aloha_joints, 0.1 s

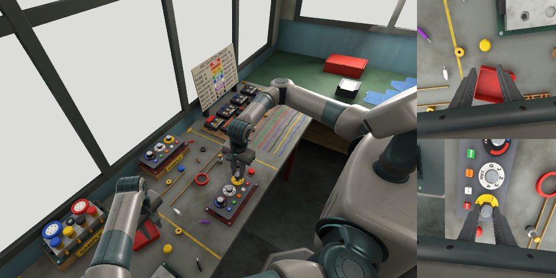R joints 83 27 -87 121 -96 93 3, 484 -69 88, 0 0 -100, 100 -1 0, 27. L joints 99 53 -104 104 -86 82 -129, 598 330 113, 0 0 -100, -3 100 0, 42. Torso joints 715. Camera 166 483 907, 47 -56 -69, -80 -59 -7
[1.732, 0.925, -1.818, 1.807, -1.506, 1.427, -2.251, 0.33, 1.443, 0.479, -1.512, 2.105, -1.674, 1.626, 0.057, 0.21, 0.715]

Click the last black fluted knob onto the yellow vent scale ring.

[1.732, 0.925, -1.818, 1.806, -1.506, 1.426, -2.252, 0.33, 1.440, 0.478, -1.513, 2.104, -1.679, 1.623, 0.056, 0.00, 0.715]
